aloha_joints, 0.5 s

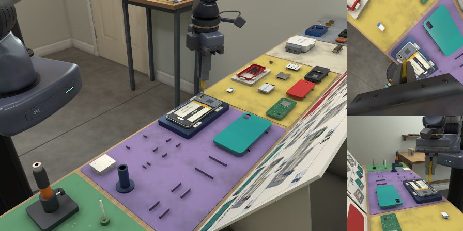R joints -28 47 78 0 55 164, 506 238 104, 0 0 -100, 70 -71 0, 11. Torso joints 545. Base. Camera 713 -456 449, -33 77 -55, 92 38 -1
[-0.491, 0.826, 1.362, -0.005, 0.952, 2.858, 0.10, 0.545, 0.000, 0.000, 0.000]

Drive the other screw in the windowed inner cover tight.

[-0.598, 0.865, 1.235, 0.001, 1.036, 2.287, 0.00, 0.545, 0.000, 0.000, 0.000]
